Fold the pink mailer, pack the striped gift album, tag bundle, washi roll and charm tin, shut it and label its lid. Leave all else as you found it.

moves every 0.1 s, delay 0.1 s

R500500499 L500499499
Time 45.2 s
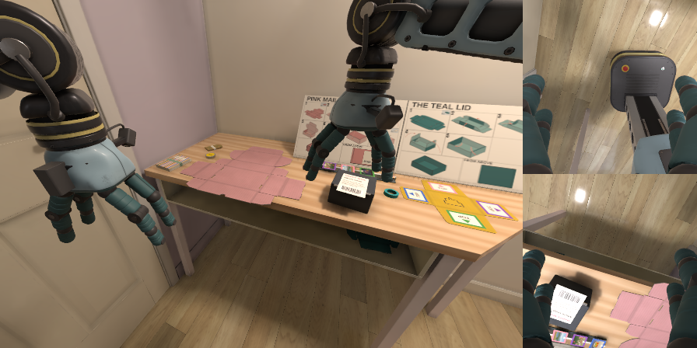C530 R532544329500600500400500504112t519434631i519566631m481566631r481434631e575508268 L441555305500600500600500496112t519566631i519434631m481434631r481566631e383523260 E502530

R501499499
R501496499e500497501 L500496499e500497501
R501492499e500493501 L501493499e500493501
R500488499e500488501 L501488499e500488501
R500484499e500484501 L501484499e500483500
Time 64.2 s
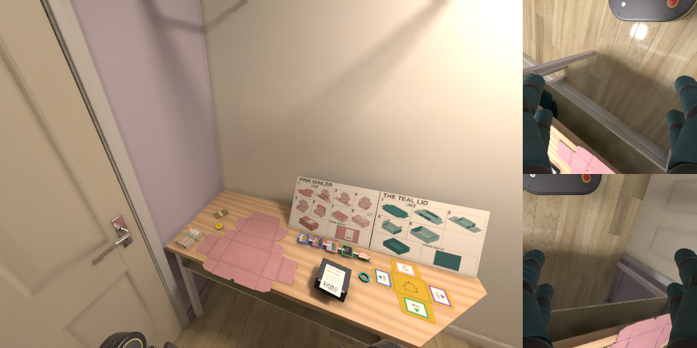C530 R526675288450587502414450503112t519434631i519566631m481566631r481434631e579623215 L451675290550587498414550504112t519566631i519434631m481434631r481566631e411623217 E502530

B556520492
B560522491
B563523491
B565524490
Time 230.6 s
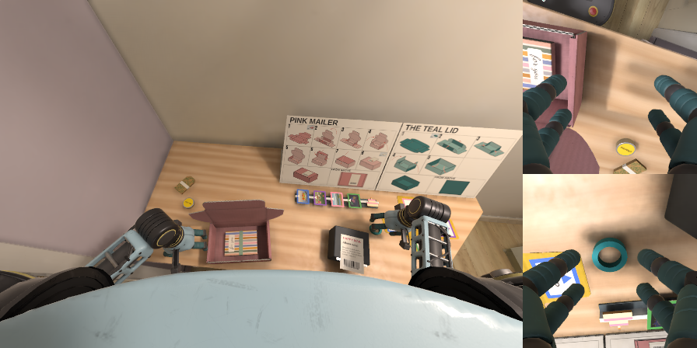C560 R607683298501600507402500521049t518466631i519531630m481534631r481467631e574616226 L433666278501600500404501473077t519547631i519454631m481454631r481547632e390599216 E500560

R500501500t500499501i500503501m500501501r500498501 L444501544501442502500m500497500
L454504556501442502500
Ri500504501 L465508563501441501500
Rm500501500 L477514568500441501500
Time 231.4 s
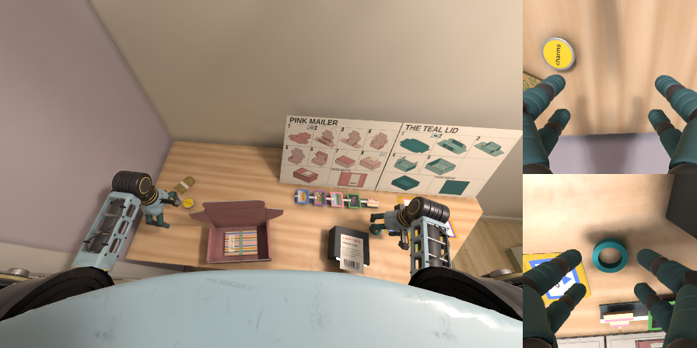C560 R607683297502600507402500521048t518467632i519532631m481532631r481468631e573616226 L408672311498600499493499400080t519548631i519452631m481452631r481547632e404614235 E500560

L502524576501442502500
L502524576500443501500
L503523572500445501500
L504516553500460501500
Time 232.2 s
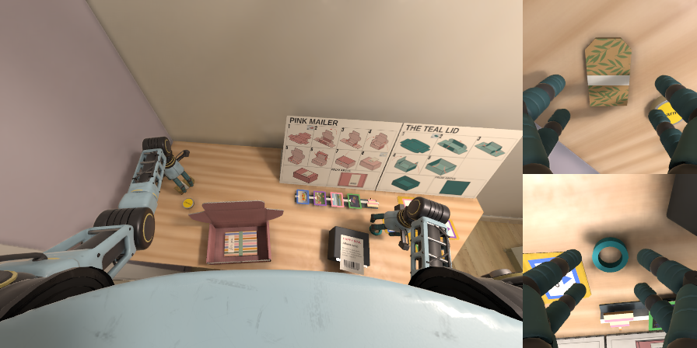C561 R607684297502600507402500521049t518467632i519532631m481532631r481468631e573616224 L407684346498600496578499438080t519548631i519452631m481452631r481547632e421608275 E500560

hold
hold
hold
R500499500 L501499500
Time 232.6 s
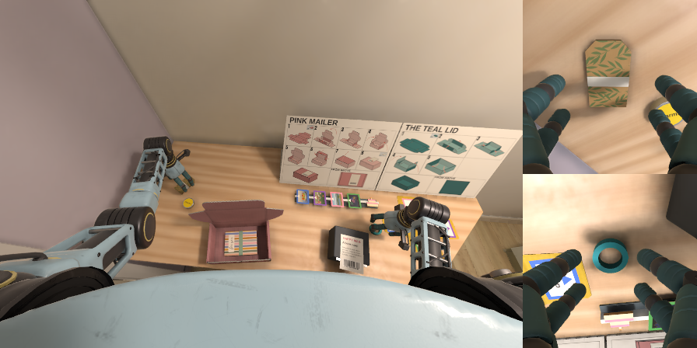C560 R607683297502600507402500521049t518467632i519532631m481532631r481468631e573616225 L407684347498600497579500438080t519548631i519452631m481452631r481547632e421608276 E500560

hold
hold
hold
L500510499t500496500i500504500m500505500r500497500
L500521500
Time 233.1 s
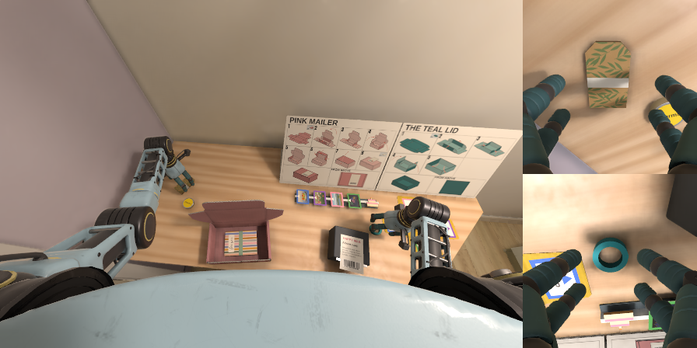C560 R607683297502600507402500521049t518467632i519532631m481532631r481468631e573616225 L408684347498600497579500438080t519548631i519452631m481452631r481547632e421608276 E500560

L500526499t500496500
L500523499t500496500i500504500m500505500r500497500
L500514499t500496500i500504500m500505500r500497500
Lt500496500i500504500m500505500r500496500
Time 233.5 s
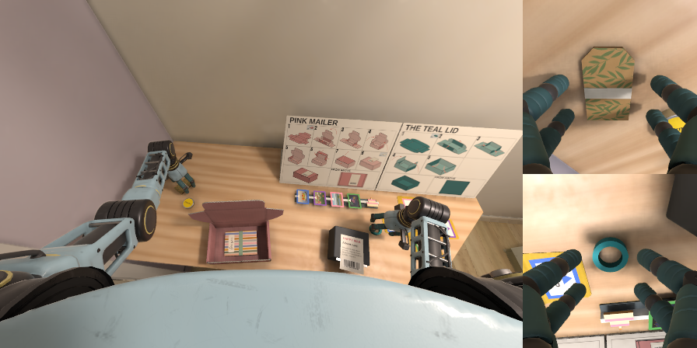C560 R607683297502600507402500521049t518467632i519532631m481532631r481468631e573616225 L408690347498600496579499438072t519543631i519456631m481457631r481545632e422605280 E500560

Lt500496500i500504500m500505500
Lt500495500i500504500m500505500r500496500
Lt500495500i500505500m500505500r500496500
Lt500495500i500505500m500505500r500496500
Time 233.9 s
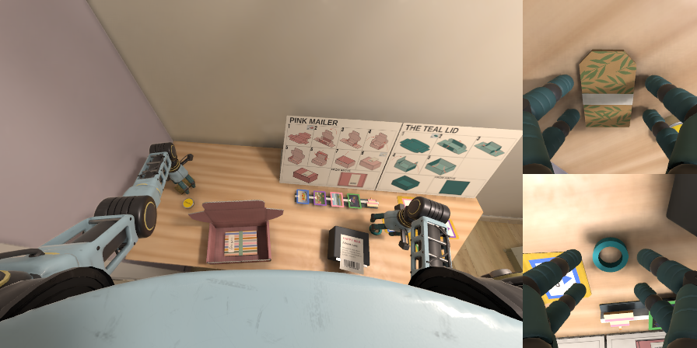C560 R607683297502600507402500521049t518467632i519532631m481532631r481468631e573616225 L408692347498600497579500438062t519538631i519460631m481463631r481541632e422604281 E500560

Lt500495500i500505500m500505500r500496500
Lt500495500i500505500m500505500r500496500
Lt500495500i500505500m500505500r500496500
Lt500495500i500505500m500505500r500495500
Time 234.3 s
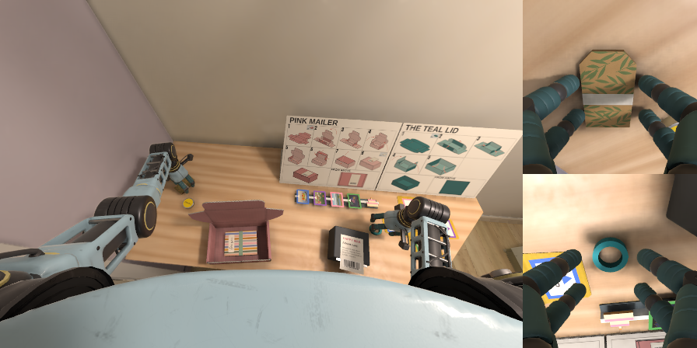C560 R607683297502600507402500521049t518467632i519532631m481532631r481468631e573616225 L408692347498600497579500438051t519532631i519466631m481468631r481537632e422604281 E500560

Lt500495500i500505500m500505500r500495500
Lt500494500i500506500m500505500r500494500
Lt500499500i500501500m500506500r500494500
Lm500506500r500494500
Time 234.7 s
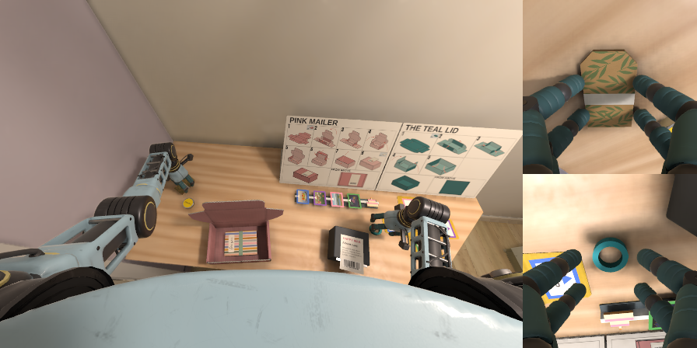C560 R607683297502600507402500521049t518467632i519532631m481532631r481468631e573616225 L408692347498600497579500438042t519528632i519470632m481472631r481531632e422604281 E500560

Lm500506499r500494499
Lt500500499m500506499r500494499
Lm500506499r500494499
Lm500501500r500495500
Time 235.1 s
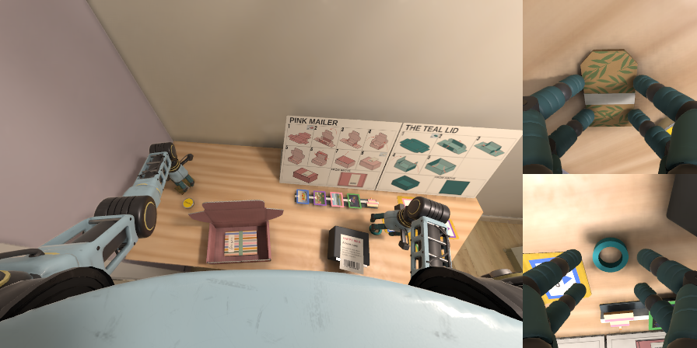C560 R607683297502600507402500521049t518467632i519532631m481532631r481468631e573616225 L408692347498600497579500438043t519528632i519470632m481477631r481525631e422604281 E500560

Lt500498499i500504499m500503499r500497499
Lt500493499i500512497m500511497r500489497
Lt500488497i500519495m500518494r500482494
Lt500487497i500520494m500521492r500479493
hold
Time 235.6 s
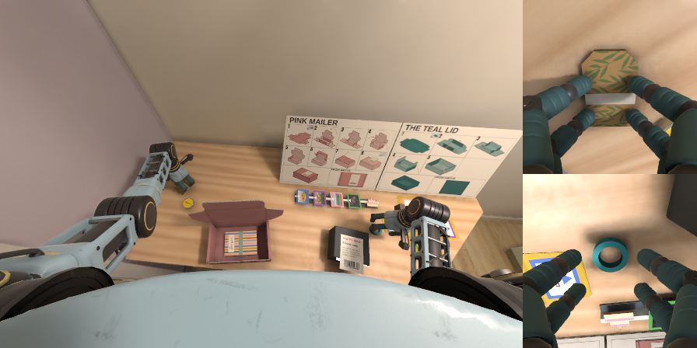C560 R607683297502600507402500521049t518467632i519532631m481532631r481468631e573616225 L408692347498600497579500438031t519524630i519477630m481478631r481524631e422604281 E500560

L499499498t500491498
L499496498
L499488499
L500480496500503500500
L501476477500515500500
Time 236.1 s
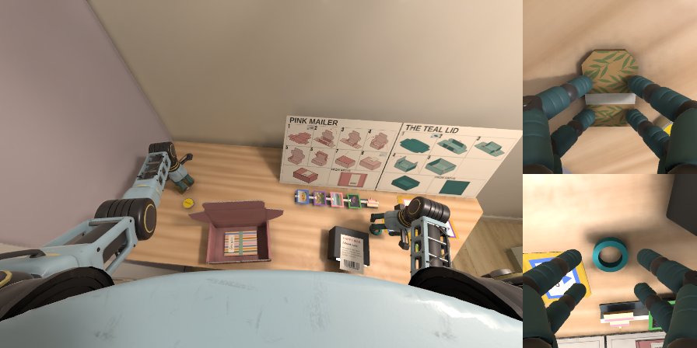C561 R607683297502600507402500521049t518467632i519532631m481532631r481468631e573616225 L408690347498600497579500438031t519524630i519477630m481478631r481524631e422605280 E500560

L503476455500530500500
L505477437500541500500
L507477427500548500500
L508477425500550500500
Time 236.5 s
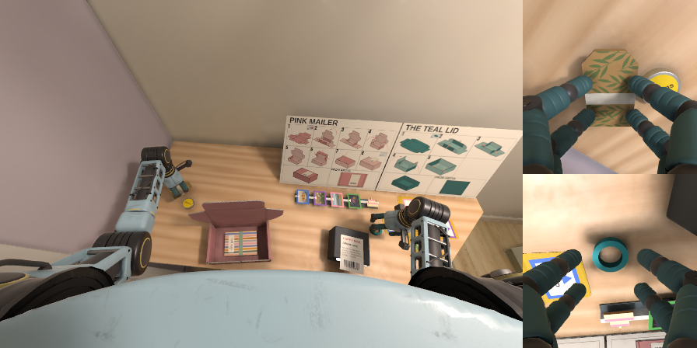C561 R607683297501600507402500521049t518467632i519532631m481532631r481468631e573616225 L408683335496600498558501418031t519524630i519477630m481478631r481524631e419614264 E500560

L508478424499551499500
L508478425499551499500
L508479425498551499500
L508478424498551500500
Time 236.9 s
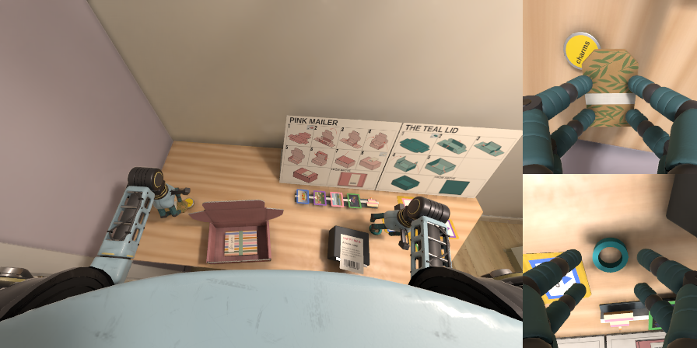C560 R607683298501600507402500521049t518467632i519532631m481532631r481468631e573616226 L410676313496600501508502400031t519524630i519477630m481478631r481524631e411617239 E500560

L509478425498552500500
L511479428499552500500
L516481434499552499500
L528485449499551499500
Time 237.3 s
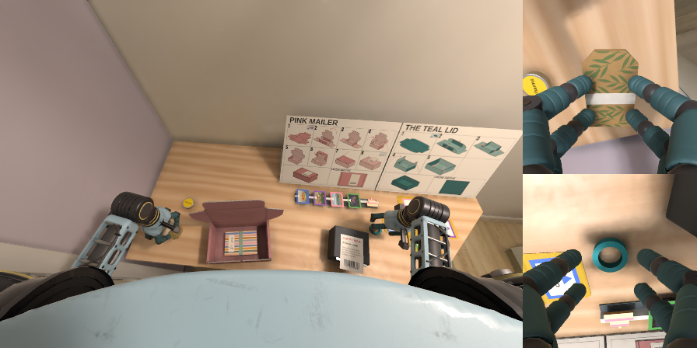C560 R607683298501600507402500521049t518467632i519532631m481532631r481468631e574616226 L413670290496600503455501411031t519524630i519477630m481478631r481524631e399607217 E500560

L542489466498551499500
L556493484498551500500
L566497496499551500500
L572499504499550500500
